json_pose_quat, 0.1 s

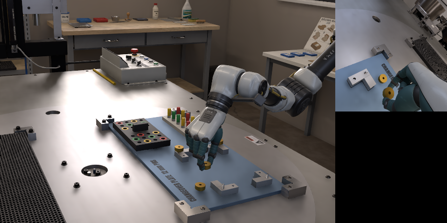R 586 -438 61, 0 0 -100, 99 -14 0, 9, tips 15 30 124, 16 64 125, 7 44 66, -10 41 59, -21 40 53. Base. Camera 1471 -52 533, -82 -47 -33, -51 86 4
{"arm": {"position": [0.586, -0.438, 0.061], "rotation": [0.002, 0.754, 0.656, 0.001], "gripper": 0.009, "thumb": [0.015, 0.030, 0.124], "index": [0.016, 0.064, 0.125], "middle": [0.007, 0.044, 0.066], "ring": [-0.010, 0.041, 0.059], "little": [-0.021, 0.040, 0.053]}, "base": [0.000, 0.000, 0.000]}

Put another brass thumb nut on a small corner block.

{"arm": {"position": [0.559, -0.391, 0.061], "rotation": [0.000, 0.722, 0.692, 0.001], "gripper": 0.000, "thumb": [0.016, 0.044, 0.120], "index": [0.017, 0.051, 0.121], "middle": [0.007, 0.044, 0.064], "ring": [-0.010, 0.041, 0.057], "little": [-0.021, 0.041, 0.052]}}
